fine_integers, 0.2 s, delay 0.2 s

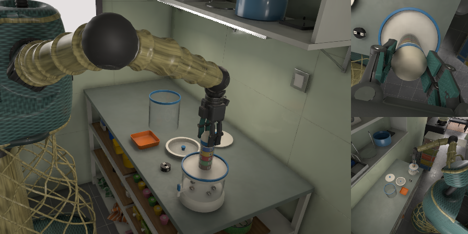R 648 -441 284, 1 1 -100, 14 -99 0, 54. Base. Camera 162 -1319 884, 33 82 -47, 94 -33 7
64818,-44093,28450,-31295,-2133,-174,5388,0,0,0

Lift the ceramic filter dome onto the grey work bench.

64576,-44228,28491,-27718,-14856,-20,4410,-3,0,-6
